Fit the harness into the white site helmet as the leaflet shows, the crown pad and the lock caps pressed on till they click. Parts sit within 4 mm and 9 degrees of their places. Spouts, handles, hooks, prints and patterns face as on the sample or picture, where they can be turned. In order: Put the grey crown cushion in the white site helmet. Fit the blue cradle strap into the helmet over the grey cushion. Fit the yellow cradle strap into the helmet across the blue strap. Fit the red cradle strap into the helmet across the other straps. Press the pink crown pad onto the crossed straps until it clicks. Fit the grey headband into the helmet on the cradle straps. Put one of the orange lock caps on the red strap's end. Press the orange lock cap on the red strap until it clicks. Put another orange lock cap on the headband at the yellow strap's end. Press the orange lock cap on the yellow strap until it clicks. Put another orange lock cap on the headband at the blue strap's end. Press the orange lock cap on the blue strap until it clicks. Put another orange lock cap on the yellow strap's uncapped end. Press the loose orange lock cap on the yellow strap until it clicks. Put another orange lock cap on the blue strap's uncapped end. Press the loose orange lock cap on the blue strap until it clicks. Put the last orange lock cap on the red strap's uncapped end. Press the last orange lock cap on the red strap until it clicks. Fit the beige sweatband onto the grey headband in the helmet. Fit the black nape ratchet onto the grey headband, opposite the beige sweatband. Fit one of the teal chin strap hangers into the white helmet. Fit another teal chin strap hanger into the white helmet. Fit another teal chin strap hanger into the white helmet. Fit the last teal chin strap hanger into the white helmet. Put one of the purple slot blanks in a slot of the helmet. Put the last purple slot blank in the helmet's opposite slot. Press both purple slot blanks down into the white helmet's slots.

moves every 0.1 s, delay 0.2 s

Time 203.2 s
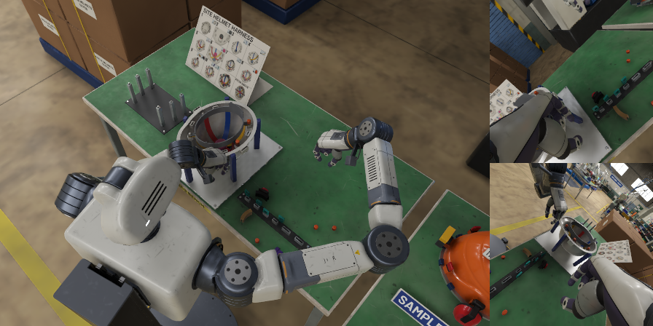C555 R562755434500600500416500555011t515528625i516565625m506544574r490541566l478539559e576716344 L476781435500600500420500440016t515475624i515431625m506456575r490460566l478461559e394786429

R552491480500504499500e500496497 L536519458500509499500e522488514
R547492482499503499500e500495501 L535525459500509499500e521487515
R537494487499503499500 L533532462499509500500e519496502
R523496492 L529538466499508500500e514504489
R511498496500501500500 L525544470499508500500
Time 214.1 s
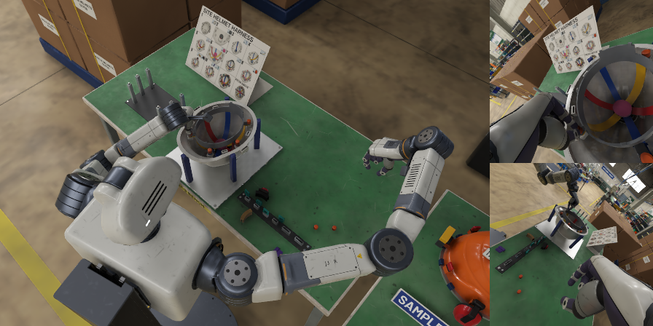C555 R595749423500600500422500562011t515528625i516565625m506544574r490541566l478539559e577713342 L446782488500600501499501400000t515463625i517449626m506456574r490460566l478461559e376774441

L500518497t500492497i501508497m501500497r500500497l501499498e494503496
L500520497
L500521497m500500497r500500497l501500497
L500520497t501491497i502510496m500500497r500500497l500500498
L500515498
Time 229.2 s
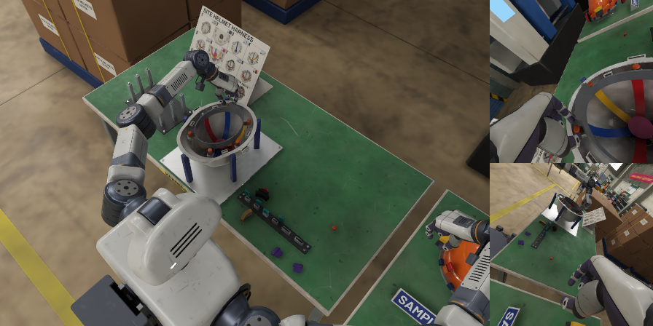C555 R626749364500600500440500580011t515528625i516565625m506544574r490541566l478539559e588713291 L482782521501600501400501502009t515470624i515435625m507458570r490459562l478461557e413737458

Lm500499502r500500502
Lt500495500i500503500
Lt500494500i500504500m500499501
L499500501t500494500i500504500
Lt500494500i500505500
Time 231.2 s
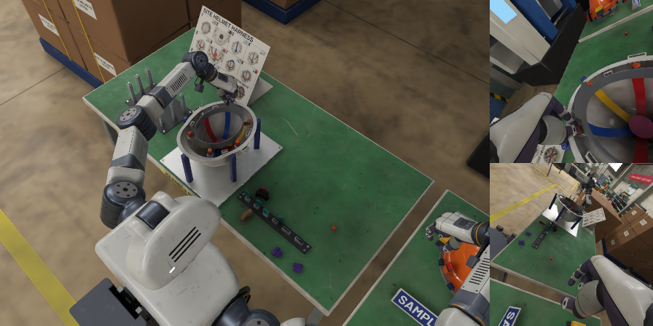C555 R626749363500600500440499580011t515528625i516565625m506544574r490541566l478539559e588713291 L481783522502600502400502502000t514456624i517446626m506457568r490460560l479460555e413738458

L500506501
L500501500m500500497l500499498
L500500500m500499498r499499499
Ll500499499
Lt502488495i501513495m500499499r499499499
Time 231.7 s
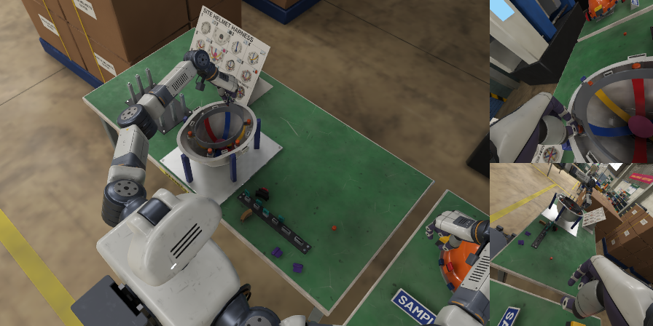C555 R626749364500600500440500580011t515528625i516565625m506544574r490541566l478539559e588713291 L482782522500600500400500502000t514456625i518447626m506456564r490459557l479459552e413737458

Lt501492497i500509497m500500501r500499500l500500501
Lt502491496i501510496m500500502r500500501
Lt502490496i502511496
Lt502489496i502512496
R505500495 Lt502494497i501507497m500500502r500500502l501501501
R512500489 Lt501506500i499496499m500501505l501501504
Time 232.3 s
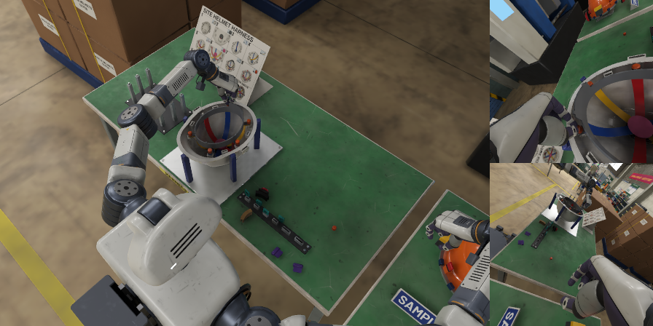C555 R626749364500600500440500580011t515528625i516565625m506544574r490541566l478539559e588713291 L482782522500600500400500502000t514456624i517447626m506455565r490458558l478459552e414737458

R521501480 Lt501517501i498486500m500501508r500501506l500501503
R528501473 L500499500t501518501i498485500m500501507r500500504
R531501469 L500489500t500513500i498487500m500501503r500500504l500500502
R531500470 L501476499i500495500m500500502r500500502
R524500476 L505467494500499500500r500500502
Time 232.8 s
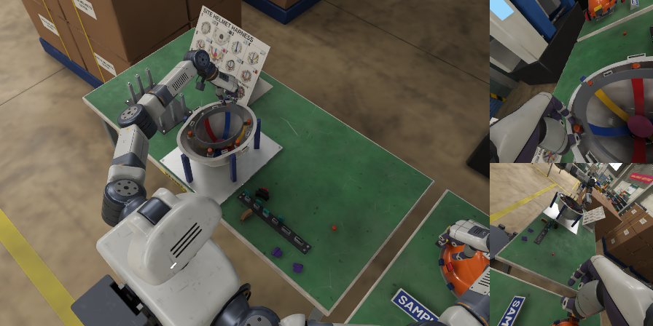C555 R635749356499600500440500580011t515528625i516565625m506544574r490541566l478539559e588713292 L481782522500600500400500502012t515472625i515434625m506457573r490459563l478460556e413737458

R517500483 L511464487500498500500l500500502e490487501
R509500491 L520471476500497500500r500501501
L528480467500497499500r500501501
L534494459500497500500l501500501
L537503455500497500500
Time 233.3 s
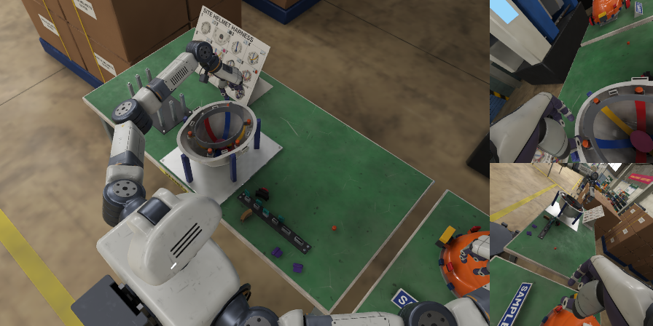C555 R644750347499600500440499580011t515528625i516565625m506544574r490541566l478539559e588711301 L487768516500600501400500499016t515475624i516431625m506457574r490459565l478460559e410733459

L539511454500497500500l501501501
L539516455499497499500
L538519455499497499500e510509499
L538520455500497500500
L537520456500497500500
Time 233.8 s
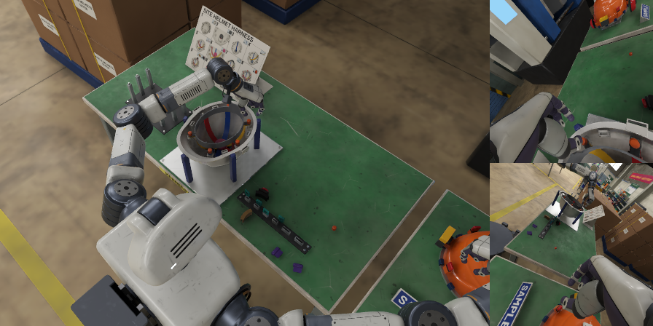C555 R644750347500600500440500580011t515528625i516565625m506544574r490541566l478539559e588711302 L503770497500600501400500495016t515475624i516431625m506457575r490460566l479461560e410737458

R500500500 L538520455500497500500
L538520455500497500500
L538521455500497500500
L538521455500497499500
L537521455500496499500
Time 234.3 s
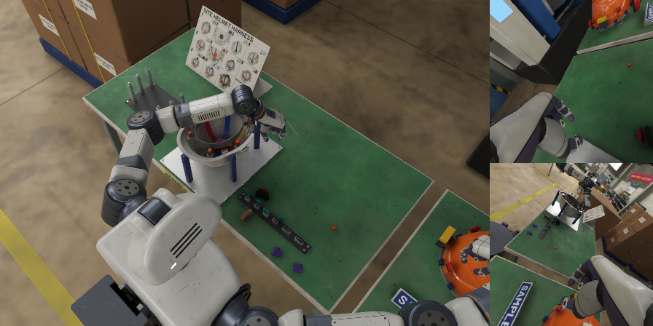C555 R644749347500600500440500580011t515528625i516565625m506544574r490541566l478539559e588711302 L524780473500600501401500489016t515475624i516431625m506457575r490460566l479461560e419742457

L537520456500496500500e533512492
L537520456500497500500
L538519456500497500500
L537520455500497500500
L537520456500497500500
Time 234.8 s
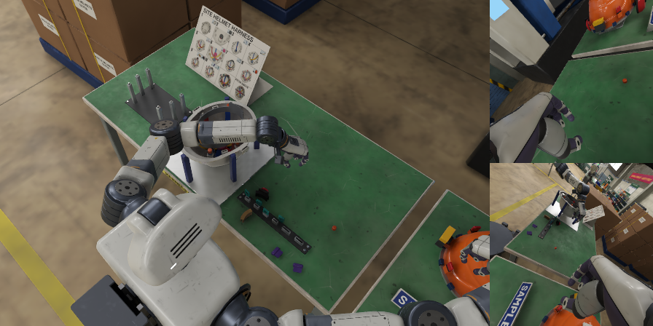C555 R644749347500600500440500580011t515528625i516565625m506544574r490541566l478539559e588711302 L541789454500600500401500484016t515475624i516431625m506457575r490460566l479461560e435749453

L537521456500497500500
L537522456500497500500
L536525456500497500500
L535527458500497499500e536511470
L534530460500496499500e535510468
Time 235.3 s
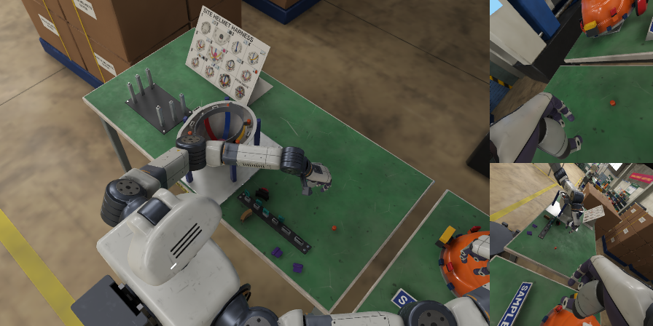C555 R644749347500600500440500580011t515528625i516565625m506544574r490541566l478539559e588711302 L561801431499600500402499478016t515475624i516431625m506457575r490460566l479461560e454756444

L530536463
L525541469501497500500
L517538480
L509531489500498499500
L502519497
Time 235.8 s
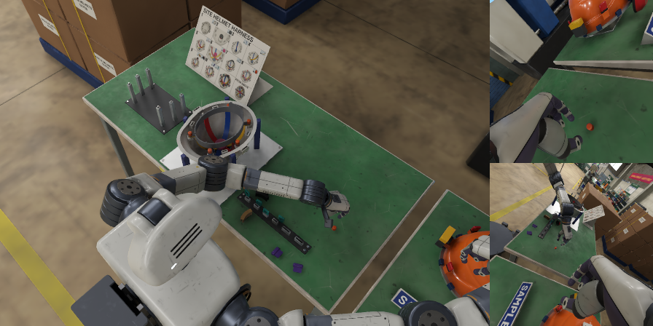C555 R644750347500600500440500580011t515528625i516565625m506544574r490541566l478539559e588711302 L575815415500600500403500474016t515475624i516431625m506457575r490460566l479461560e471762428

hold
hold
hold
hold
L501505500500499500500t500495500i499505500
L501510500
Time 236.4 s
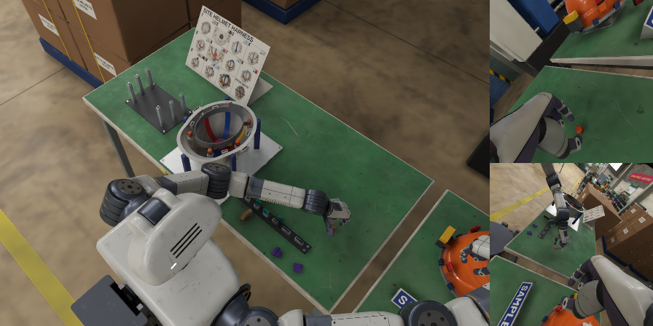C555 R644749347500600500440500580011t515528625i516565625m506544574r490541566l478539559e588711302 L577824412500600500404500472016t515475624i516431625m506457575r490460566l479461560e473765423

L501513499500499501500i500505500
L501511500t500496500i501506500
L500507500i501506500
L500503500t500496500i501506500
Lt500496500i500506500
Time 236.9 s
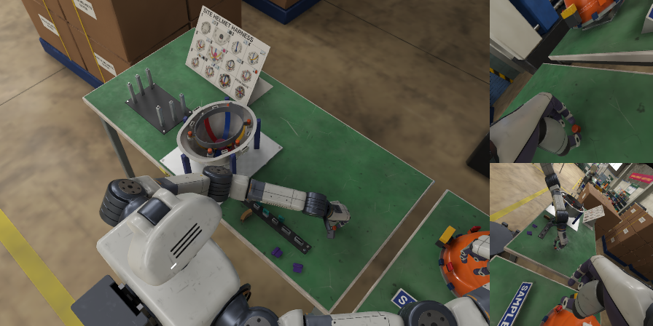C555 R644750347500600500440500580011t515528625i516565625m506544574r490541566l478539559e588711302 L578828412500600500404500471007t515469624i516438626m506457575r490460566l479461560e474766421

Lt500498499i500503499
Lt501493498i501508497m500500498r500500498l500500498
Lt501487496i502513495m500500497r500500497
Lt501486496i502513495m500500497l501500497
Lt501485495i502514495m500500497r500500497l501499497
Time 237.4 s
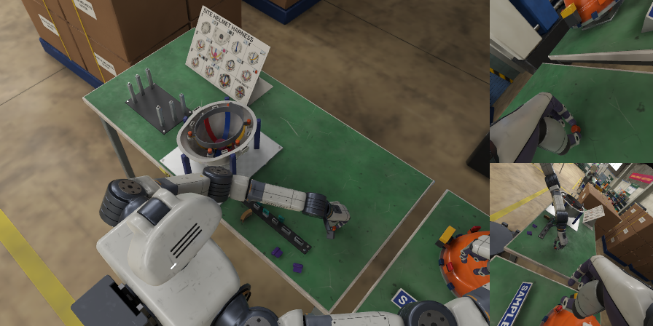C555 R644749347500600500440500580011t515528625i516565625m506544574r490541566l478539559e588711302 L578828412500600500404500471004t515468624i516442626m506457574r490460566l479461559e474766420

Lm500500497r500500497
L500494500m500500497r500500497l501500498
L499482500500499500500m500500497r500500497l500500498
L496468504500498500500
L489456510500497500500m500500497r500499497l500500498e490487524
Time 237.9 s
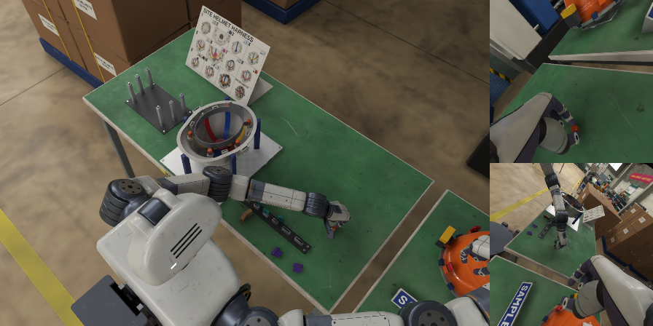C555 R644750347500600500440500580011t515528625i516565625m506544574r490541566l478539559e588711302 L578827412499600500404500471002t515466624i516442626m507456569r490460561l479460555e474766420

L479454519500496500500e481486532
L469459527500496500500m500500497l500499498
L461469533500496500500
L458475536500496500500t502487496m500499497r500499499
L457480537500496501500
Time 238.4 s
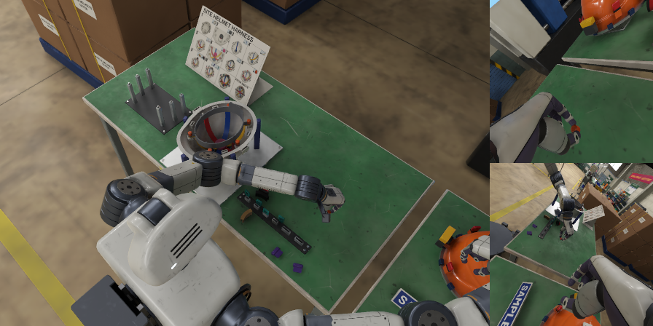C555 R644750347499600500440500580011t515528625i516565625m506544574r490541566l478539559e588711302 L571810418500600500406500466002t515466624i516442626m507456566r490459557l479460552e467762432

L457481537500495501500r499499499l500499499e458491528
L456481538500495501500
L456480538500496500500
L456480538500496500500
L456480537499496500500
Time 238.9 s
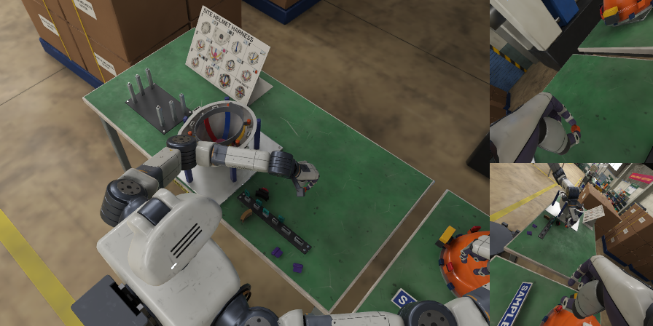C555 R644750347499600500440500580011t515528625i516565625m506544574r490541566l478539559e588711302 L547798437500600501409500459003t515467624i516442626m507455563r490458556l478458551e446758445

L457481537499496501500
L457481538500496501500e456482513
L457481537500495501500e456480511
L456480538500495500500
L457480537500496500500
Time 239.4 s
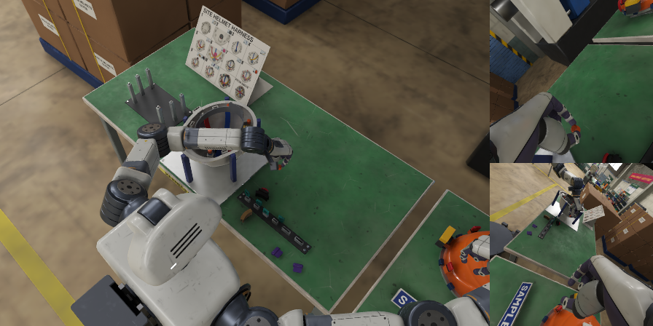C555 R644749347500600500440500580011t515528625i516565625m506544574r490541566l478539559e588711302 L528789453500600500412500453003t515467624i516442626m507455563r490458556l478458551e424752453

L456480538500496500500
L457481538500496500500
L457481537500495500500
L457481537500495501500
L457480537500496501500
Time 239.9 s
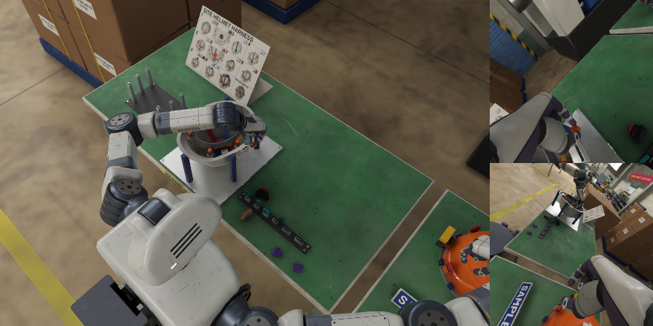C555 R644749347500600500440500580011t515528625i516565625m506544574r490541566l478539559e588711302 L506780471500600500415500447003t515467624i516442626m507455563r490458556l478458551e403743455

L456480538500496500500
L457480537500496500500e467477492
L456481538500495500500
L457480538500495500500
L457483537500496500500
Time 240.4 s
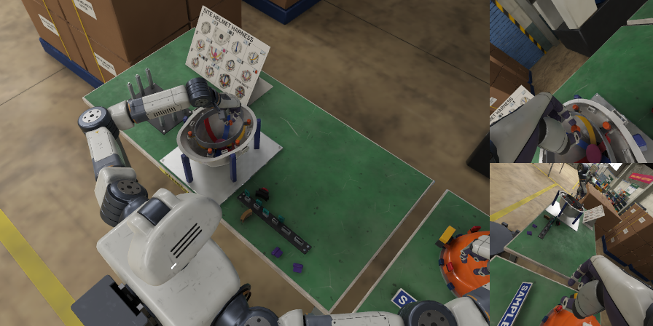C555 R644749347500600500440500580011t515528625i516565625m506544574r490541566l478539559e588711302 L483769490500600500420500440003t515467624i516442626m507455563r490458556l478458551e386733451

L457485537500496500500
L461495533500496500500
L468508527500496500500
L477524519500497501500
L486538512500497501500
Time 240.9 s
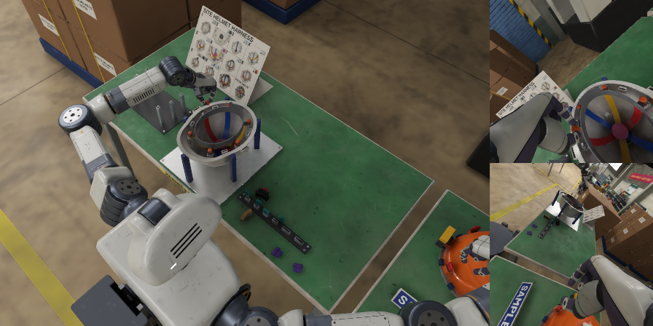C555 R644749347500600500440500580011t515528625i516565625m506544574r490541566l478539559e588711302 L462763507500600500425500434003t515467624i516442626m507455563r490458556l478458551e376726447

L493543507500497500500
L498537503
L500524500500498500500
hold
hold
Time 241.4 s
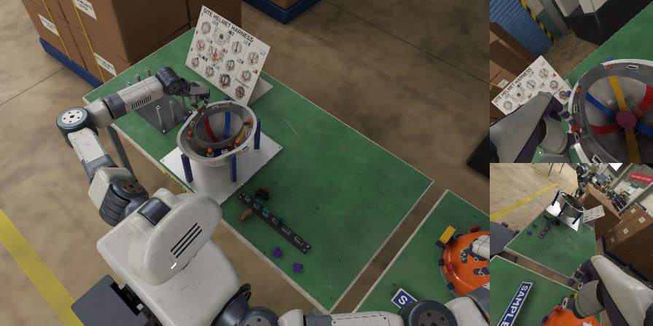C555 R644750347500600500440500580011t515528625i516565625m506544574r490541566l478539559e588711302 L457778512500600500427500431003t515467624i516442626m507455563r490458556l478458551e373727445

hold
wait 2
Lt500487496r500499500
L500501501501500498500
L500502501503500496500
L500503501504500495500
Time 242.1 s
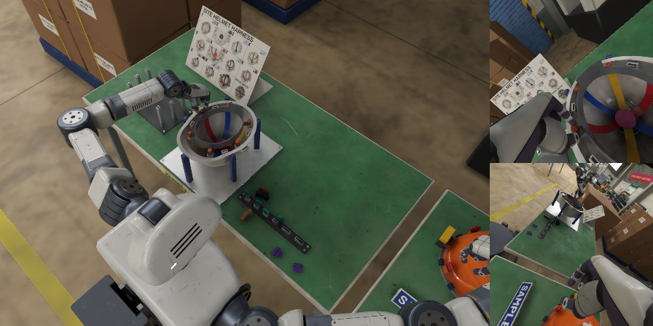C555 R644749347500600500440500580011t515528625i516565625m506544574r490541566l478539559e588711302 L457781511500600500428500430003t515467624i516442626m507455563r490458556l478458551e374728445

L500504500503500495500
L500506500
L500507500
L501507501
hold
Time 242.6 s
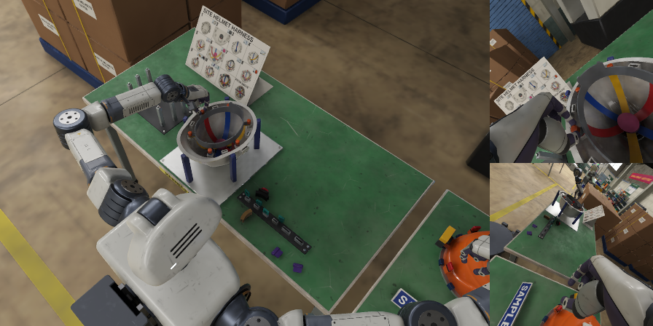C555 R644749347500600500440500580011t515528625i516565625m506544574r490541566l478539559e588711302 L457783512506600504428508431003t514467624i516442626m507455563r490457556l478458551e371727444

L500502500
hold
hold
hold
Lt501492498i501508497
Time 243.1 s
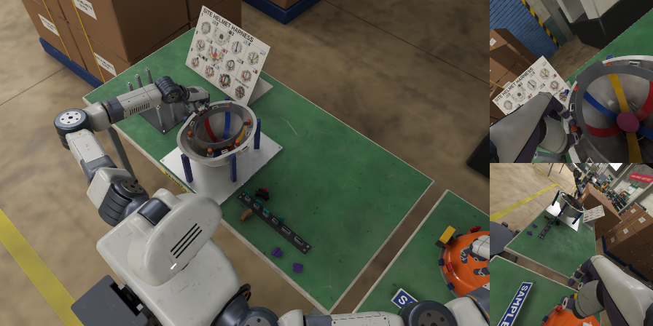C555 R644749347500600500440500580011t515528625i516565625m506544574r490541566l478539559e588711302 L457784512506600504429508430003t514467624i516442625m507455563r490457556l478458551e371727444

Lt500499500i500501500
Lt500502500i500498500
Lt500504500i500496500
Lt500504500i499496500
Li499497500
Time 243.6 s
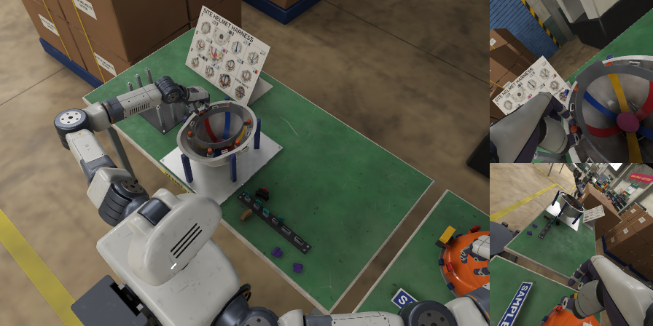C555 R644749347500600500440500580011t515528625i516565625m506544574r490541566l478539559e588711302 L457784512506600504429508430005t514468624i516441626m507455563r490457556l478458551e371727444

Lt501500500i499497500m500500502r500501504l500501501
Lm500501507l501502505
L500498500m500501505r500503504l500501504
L500495500m500501507r500501505l501502504
L500492501499500501500m499500505r500501505l501501504
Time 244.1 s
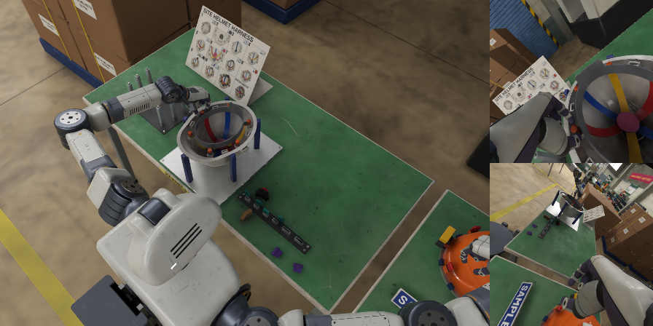C555 R644749347500600500440500580011t515528625i516565625m506544574r490541566l478539559e588711302 L457784512506600504429508430010t515471624i515435626m507456567r490458560l478460554e371727444

L500491501497500505500m499500505l501501504
L500493501496500506500l500500502
Lr500500501l500500501
Lt500501500m500500501r500500501
hold
